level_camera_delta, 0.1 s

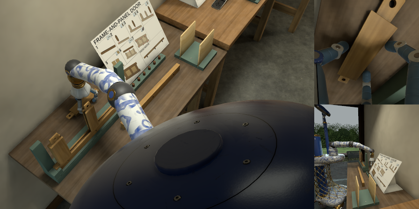R -341 1217 853, -2 100 1, 82 2 -56, 74, tips 0 -44 147, 39 23 147, -40 23 147. Base. Camera 1242, 0 82 57, 100 0 0

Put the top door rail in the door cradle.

R500509500500500500479t500512500i489494500m510494500 B500500500
